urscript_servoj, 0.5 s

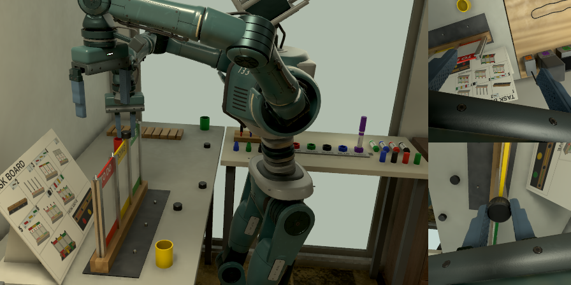R joints 106 17 -101 90 -75 84 -23, 457 -23 283, 0 0 -100, 100 8 0, 29. L joints 142 40 -133 67 -54 101 151, 496 354 489, 0 0 -100, 70 71 0, 110. Torso joints 485. Base. Camera 449 1257 763, -19 -91 -37, -98 19 3
servoj([1.8441, 0.2902, -1.7636, 1.5716, -1.3078, 1.4657, -0.4062]) # right
rq_move(188) # right
servoj([2.4857, 0.7051, -2.3183, 1.1752, -0.9456, 1.7669, 2.6348]) # left
rq_move(0) # left
set_torso([0.485])
set_base([0.000, 0.000, 0.0000])

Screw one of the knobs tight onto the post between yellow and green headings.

servoj([1.9254, 0.2687, -1.8669, 1.5691, -1.2273, 1.3921, 0.7403]) # right
rq_move(197) # right
servoj([2.4856, 0.7024, -2.3175, 1.1707, -0.9446, 1.7694, 2.6332]) # left
set_torso([0.484])
set_base([0.000, 0.000, -0.0001])
